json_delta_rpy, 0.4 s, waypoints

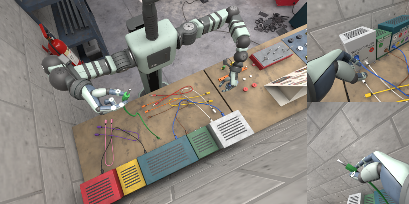R 442 -240 736, 27 96 -6, 96 -27 0, 4, tips 13 29 104, 13 52 105, 6 38 52, -8 37 46. L 414 289 253, -5 -59 -81, -100 9 0, 12, tips 12 -22 104, 13 -57 106, 5 -36 62, -8 -34 55. Base. Camera 621 -200 1092, -35 8 -93, 41 91 -8

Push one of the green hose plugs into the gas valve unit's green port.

{"right": {"position": {"x": -33.8, "y": 56.4, "z": -58.3}, "rotation": {"roll": 3.5, "pitch": 9.1, "yaw": 24.6}, "grip": 0.00, "thumb": {"thumb_x": 1.2, "thumb_y": 12.5, "thumb_z": -4.1}, "index": {"index_x": 2.1, "index_y": -12.5, "index_z": -4.2}, "middle": {"middle_x": 0.0, "middle_y": 0.1, "middle_z": 0.0}, "ring": {"ring_x": 0.0, "ring_y": 0.0, "ring_z": -0.1}}, "left": {"position": {"x": 0.2, "y": 0.2, "z": -0.1}, "grip": 0.14, "thumb": {"thumb_x": 0.2, "thumb_y": 0.4, "thumb_z": 0.0}, "index": {"index_x": -0.1, "index_y": 0.3, "index_z": 0.0}, "middle": {"middle_x": -0.1, "middle_y": -0.1, "middle_z": 0.7}, "ring": {"ring_x": -0.6, "ring_y": 0.0, "ring_z": 0.0}}}
